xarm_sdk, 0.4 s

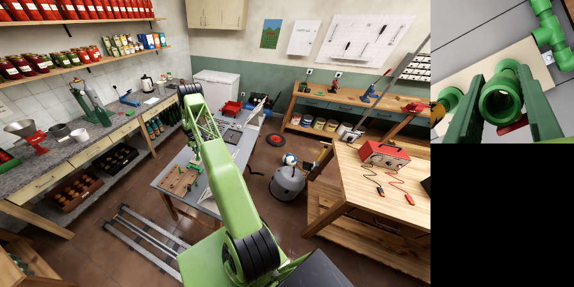R 884 -155 117, -33 -14 -93, -39 92 0, 34. Base. Camera 13 154 1041, 65 -36 -67, -49 -87 0
arm.set_servo_cartesian([883.7, -155.5, 117.2, 179.8, -21.1, -157.0])
arm.set_gripper_position(276)
base.move(0.0, 0.0, 0.0)

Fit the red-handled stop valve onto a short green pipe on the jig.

arm.set_servo_cartesian([883.0, -154.7, 113.8, 180.2, -20.8, -157.6])
arm.set_gripper_position(0)
base.move(0.0, -0.1, 0.0)
